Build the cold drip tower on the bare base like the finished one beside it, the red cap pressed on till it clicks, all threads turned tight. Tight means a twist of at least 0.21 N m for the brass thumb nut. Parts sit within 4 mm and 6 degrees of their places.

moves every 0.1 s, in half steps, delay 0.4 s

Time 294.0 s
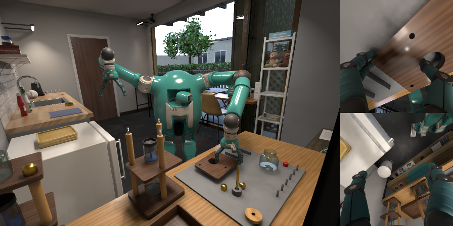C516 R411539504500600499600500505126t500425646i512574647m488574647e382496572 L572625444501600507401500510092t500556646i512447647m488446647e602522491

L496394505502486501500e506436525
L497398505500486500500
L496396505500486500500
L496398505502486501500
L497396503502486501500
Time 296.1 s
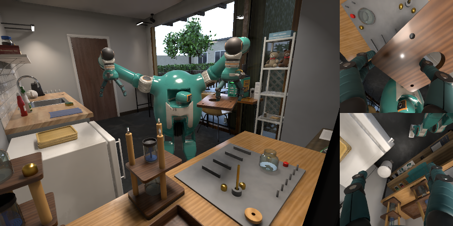C516 R411539504500600499600500505126t500425646i512574647m488574647e382496572 L569542447499600507403501474092t500556646i512447647m488446647e604481509

B530468449
B531466447
B531466447
B528469450
B524473457
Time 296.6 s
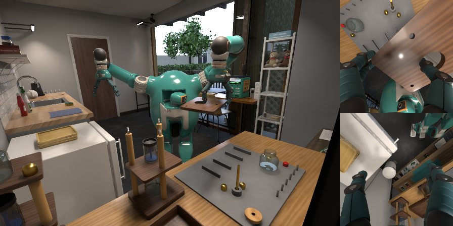C516 R396539506500600499600500494126t500425646i512574647m488574647e374496577 L547542433499600507401500484092t500556646i512447647m488446647e589481491

B520479465
B514486476
B507494489
hold
hold
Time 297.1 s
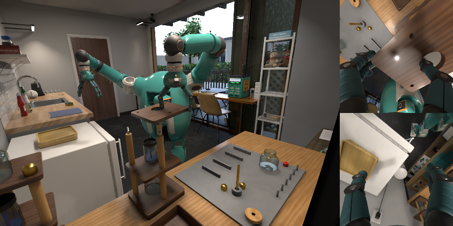C516 R367539513500600499597500475126t500425646i512574647m488574647e360496588 L502542412501600507400501504092t500556646i512447647m488446647e554481462

hold
hold
hold
hold
hold
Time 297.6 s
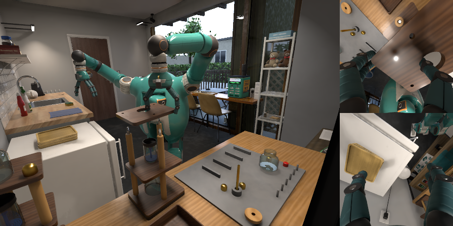C516 R362539516500600499596500471126t500425646i512574647m488574647e357496590 L492542409501600507400500508092t500556646i512447647m488446647e546481456

hold
hold
hold
L510510487497500501500
L520522476493500501500
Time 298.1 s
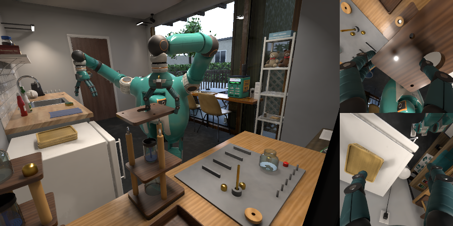C516 R362539516500600499596500471126t500425646i512574647m488574647e357496590 L492542409501600507400500508092t500556646i512447647m488446647e546481456

L522528473492500503500
L517528477492502503500
L510526487
L504524495
L501514498
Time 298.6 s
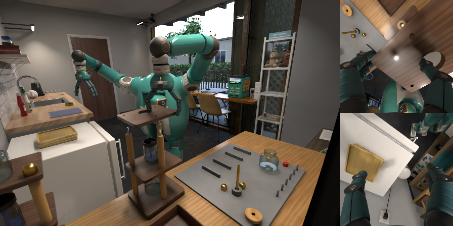C516 R361539516500600499596500471126t500425646i512574647m488574647e357496590 L494545407501600504400500508092t500556646i512447647m488446647e547482456

hold
hold
L499504502
L499510502
L500512500
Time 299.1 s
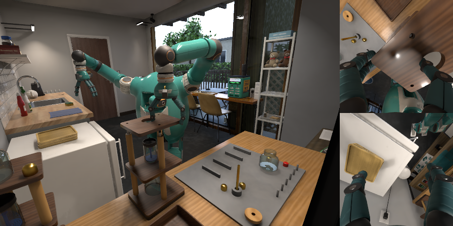C516 R362539516500600499596500471126t500425646i512574647m488574647e357496590 L496552403500600501400500509092t500556646i512447647m488446647e549485455

L500510500
L502508501
hold
L500498500
hold
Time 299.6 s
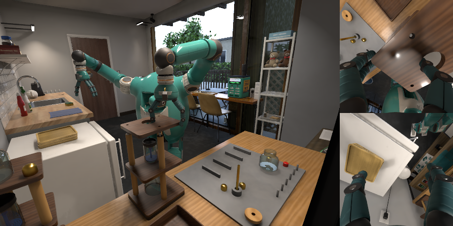C516 R362539516500600499596500471126t500425646i512574647m488574647e357496590 L496553403500600501400500509092t500556646i512447647m488446647e550485454

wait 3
L500500500
L500510500
L500520500
L500514500
hold
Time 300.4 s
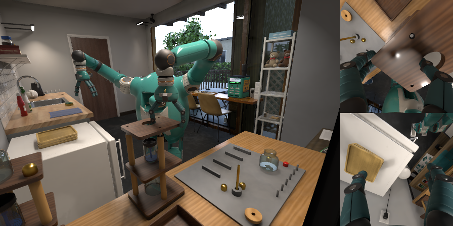C516 R362539516500600499596500471126t500425646i512574647m488574647e357496590 L496554403500600501400500509092t500556646i512447647m488446647e550486454

hold
hold
L500506500
L500514500
hold
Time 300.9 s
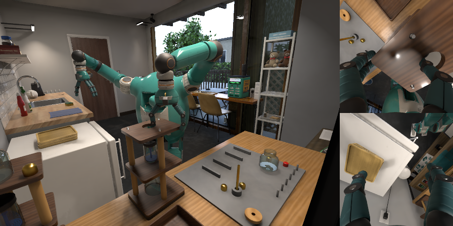C516 R362539516500600499596500471126t500425646i512574647m488574647e357496590 L496557403500600501400500509092t500556646i512448647m488446647e550487453

L500502500
hold
hold
L500502500t500487501i500510501m500511501
Lt500499500i500500501m500500501
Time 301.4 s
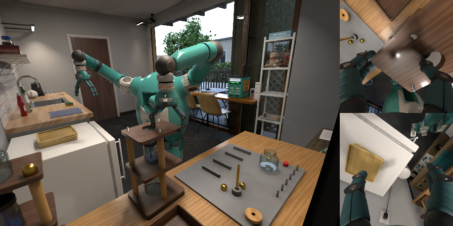C516 R362539516500600499596500471126t500425646i512574647m488574647e357496590 L496559403500600501400500509092t500556646i512448647m488446647e550487453

Lt500501500i500499500m500499500
Lt500503500i500498500m500498500
Lt500503500i500497500m500497500
Lt500506500i500493500m500494500
Lt500504500m500494500
Lt500502500m500497500
hold
Lm500501500
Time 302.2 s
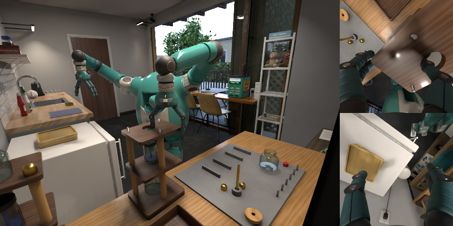C516 R362539516500600499596500471126t500425646i512574647m488574647e357496590 L496560403500600501400500509099t500559646i512444647m488443647e550488453

L500488500
L500468500
L500450500e494478513
L500438500
L499438502
L500454500
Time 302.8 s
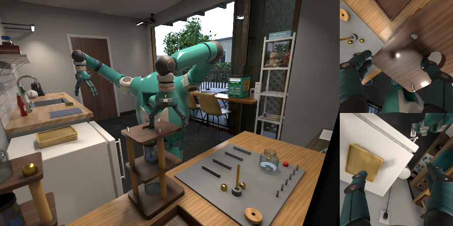C516 R362539516500600499596500471126t500425646i512574647m488574647e357496590 L496559403500600501400499509107t500563646i512438647m488438647e550487453

L503474499
L500490500
hold
hold
hold
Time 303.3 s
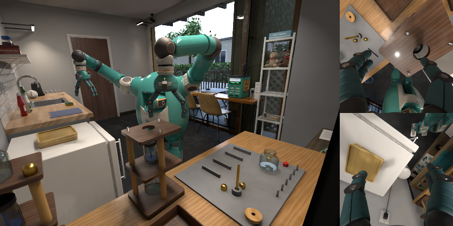C516 R361539516500600499596500471126t500425646i512574647m488574647e357496590 L496544403499600501400499509107t500563646i512438647m488439647e549482456

Lm500499500
Lt500504500i500496500m500496500
Lt500508500i500492500m500492500
Lt500508501i500491500m500490500
Lt500508500i500492500m500492500
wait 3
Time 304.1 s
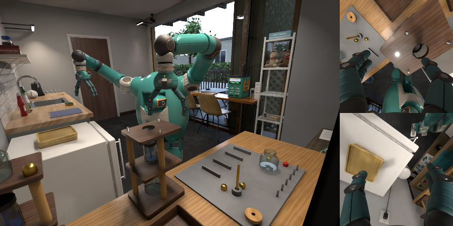C516 R362539516500600499596500471126t500425646i512574647m488574647e357496590 L496543403500600501400499509115t500567646i512434647m488434647e549482456

hold
B499501502
B496506506
B493511512
B489517518
B485522524
B482527529
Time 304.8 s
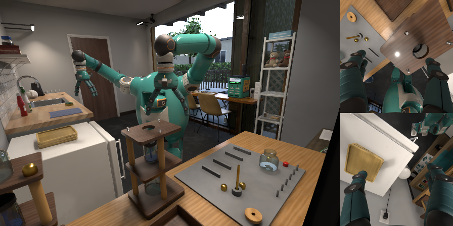C516 R362539516500600499596500471126t500425646i512574647m488574647e357496590 L496543403500600501400500509126t500575646i512426647m488426647e549482456

B479530532
B478532535
B477533537
B476534538
B477534537
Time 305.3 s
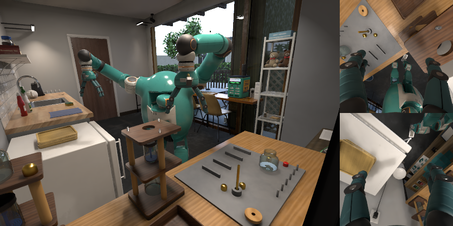C516 R376539511500600499598500478126t500425646i512574647m488574647e366496584 L519543409500600501400500501126t500575646i512426647m488426647e567482466

B478532535
B479530532
B482526529
B485522524
B489517518
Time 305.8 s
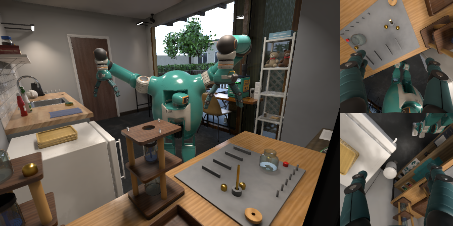C516 R403539504500600499600500492126t500425646i512574647m488574647e383496575 L559543423499600501401499487126t500575646i512426647m488426647e599482486

B493511512
B496505507
hold
hold
hold
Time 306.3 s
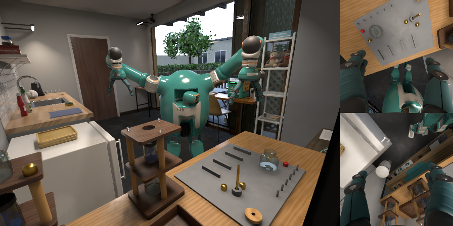C516 R424539502500600499600500503126t500425646i512574647m488574647e396496570 L587543437499600500403499477126t500575646i512426647m488426647e620482504

hold
hold
hold
hold
L498502499498500499500
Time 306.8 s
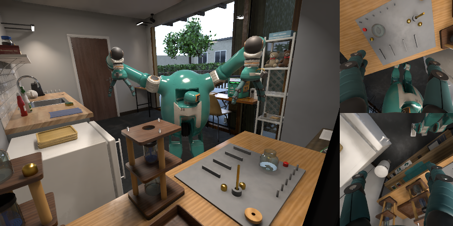C516 R425539501500600499600500504126t500425646i512574647m488574647e397496570 L589543439499600501403500476126t500575646i512426647m488426647e622482506

L493518492488500497500t500491500i500509500m500509500
L485536484477498494500t500488500i500512500m500512500
L476554476463498489500t500489499i500511499m500510499
L469568468453498487500t500492499i500510499m500509499
L463576465449498485500t500493500i500511500m500510500
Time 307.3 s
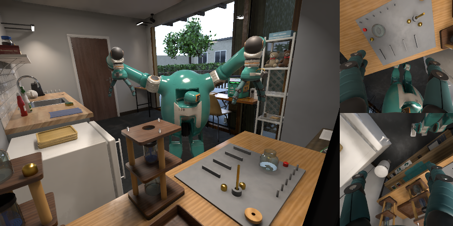C516 R425539502500600499600500504126t500425646i512574647m488574647e397496570 L589543439500600500403500476126t500575646i512426647m488426647e622482506

L462578463448498485500t500494500i500512500m500512500
L463578465447498486500t500494500i500512500m500512500
L465576466450500488500t500493500i500512496m500511498
L467578467451500486500t500493500i500512491m500512492
L468578465449498485500t500492500i500513485m500512487e456584433
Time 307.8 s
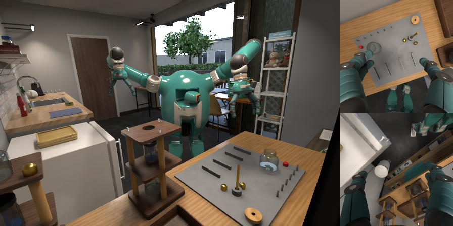C516 R425539502500600499600500504126t500425646i512574647m488574647e397496570 L583559431511593466403501474099t500560646i512444647m488443647e621481507

L463578461447498486500t500491497i500511487m500512486e467622428
L464578459444498487500t500491494i500510493m500511491
L465578462446498488500t500491491i500510498m500511496
L468572465450498488500t500489487i500506500m500509499
L475556473460500490500t500489489i500506499
